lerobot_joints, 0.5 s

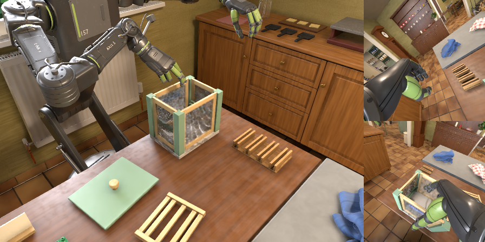R joints 71 23 -80 125 38 -86 106, 403 56 238, -2 41 -91, 100 -2 -3, 96, tips 15 -10 124, 23 104 125, 6 102 126, -10 39 74, -21 39 74. L joints 74 63 -59 106 57 -59 35, 582 284 362, 34 -6 -94, -93 16 -34, 24, tips 16 -27 124, 21 -66 125, 4 -66 125, -13 -67 122, -28 -69 109. Torso joints 454. Base. Camera 947 -663 720, -45 66 -60, 83 56 -1
{"right_j1.pos": 71.3, "right_j2.pos": 22.7, "right_j3.pos": -80.0, "right_j4.pos": 124.7, "right_j5.pos": 37.8, "right_j6.pos": -86.4, "right_j7.pos": 105.7, "right_grip.pos": 100, "right_thumb_x.pos": 14.9, "right_thumb_y.pos": -9.5, "right_thumb_z.pos": 123.8, "right_index_x.pos": 23.4, "right_index_y.pos": 103.6, "right_index_z.pos": 125.0, "right_middle_x.pos": 6.0, "right_middle_y.pos": 102.4, "right_middle_z.pos": 126.3, "right_ring_x.pos": -10.3, "right_ring_y.pos": 39.2, "right_ring_z.pos": 73.7, "right_little_x.pos": -20.8, "right_little_y.pos": 38.8, "right_little_z.pos": 74.2, "left_j1.pos": 74.3, "left_j2.pos": 62.9, "left_j3.pos": -58.8, "left_j4.pos": 106.4, "left_j5.pos": 57.4, "left_j6.pos": -59.3, "left_j7.pos": 35.1, "left_grip.pos": 25, "left_thumb_x.pos": 15.5, "left_thumb_y.pos": -26.8, "left_thumb_z.pos": 124.3, "left_index_x.pos": 21.0, "left_index_y.pos": -66.0, "left_index_z.pos": 125.3, "left_middle_x.pos": 3.7, "left_middle_y.pos": -65.8, "left_middle_z.pos": 125.2, "left_ring_x.pos": -12.9, "left_ring_y.pos": -66.9, "left_ring_z.pos": 121.7, "left_little_x.pos": -27.5, "left_little_y.pos": -68.6, "left_little_z.pos": 109.3, "t1.pos": 454.0, "forward.pos": 0.0, "left.pos": 0.0, "turn_left.pos": 0.0}

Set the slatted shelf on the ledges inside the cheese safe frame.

{"right_j1.pos": 72.2, "right_j2.pos": 22.6, "right_j3.pos": -78.9, "right_j4.pos": 124.8, "right_j5.pos": 39.4, "right_j6.pos": -87.2, "right_j7.pos": 105.4, "right_grip.pos": 78, "right_thumb_x.pos": 14.8, "right_thumb_y.pos": 4.2, "right_thumb_z.pos": 124.1, "right_index_x.pos": 23.8, "right_index_y.pos": 93.1, "right_index_z.pos": 125.6, "right_middle_x.pos": 6.3, "right_middle_y.pos": 93.9, "right_middle_z.pos": 125.4, "right_ring_x.pos": -10.2, "right_ring_y.pos": 40.4, "right_ring_z.pos": 65.9, "right_little_x.pos": -20.8, "right_little_y.pos": 38.8, "right_little_z.pos": 60.2, "left_j1.pos": 74.3, "left_j2.pos": 63.0, "left_j3.pos": -58.8, "left_j4.pos": 106.4, "left_j5.pos": 57.4, "left_j6.pos": -59.3, "left_j7.pos": 35.1, "left_grip.pos": 25, "left_thumb_x.pos": 15.3, "left_thumb_y.pos": -26.8, "left_thumb_z.pos": 124.0, "left_index_x.pos": 21.6, "left_index_y.pos": -65.9, "left_index_z.pos": 124.9, "left_middle_x.pos": 3.7, "left_middle_y.pos": -65.9, "left_middle_z.pos": 124.5, "left_ring_x.pos": -12.9, "left_ring_y.pos": -66.9, "left_ring_z.pos": 121.7, "left_little_x.pos": -27.5, "left_little_y.pos": -68.7, "left_little_z.pos": 109.3, "t1.pos": 454.0, "forward.pos": 0.1, "left.pos": 0.0, "turn_left.pos": 0.0}
